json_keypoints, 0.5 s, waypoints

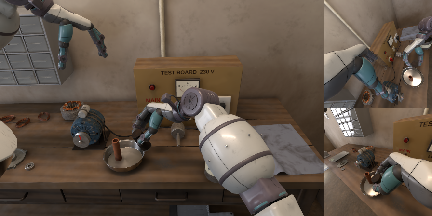R 605 225 935, -60 28 -75, 43 90 -1, 32, tips 22 31 153, 30 82 154, 5 83 155. L 549 407 1178, 0 0 -100, -100 0 0, 119, tips 21 14 152, 30 -130 154, 6 -130 154. Camera 247 -300 1433, 56 63 -53, 73 -68 -4
{"right": {"points": [676.6, 192.3, 1024.9, 593.9, 202.0, 934.7, 616.0, 248.7, 934.3], "thumb": [21.6, 30.9, 153.0], "index": [30.4, 82.5, 154.4], "middle": [5.4, 83.5, 154.5]}, "left": {"points": [549.4, 406.6, 1297.9, 479.9, 406.6, 1177.9, 618.9, 406.6, 1177.9], "thumb": [21.5, 13.7, 151.9], "index": [29.9, -129.7, 153.6], "middle": [5.8, -130.2, 154.5]}}

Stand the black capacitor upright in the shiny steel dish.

{"right": {"points": [661.5, 197.2, 996.6, 575.0, 247.1, 927.4, 599.1, 275.0, 927.3], "thumb": [24.5, 62.4, 143.1], "index": [29.6, 62.8, 148.4], "middle": [5.8, 73.6, 150.9]}, "left": {"points": [549.2, 406.6, 1297.9, 479.7, 406.6, 1177.9, 618.7, 406.6, 1177.9]}}
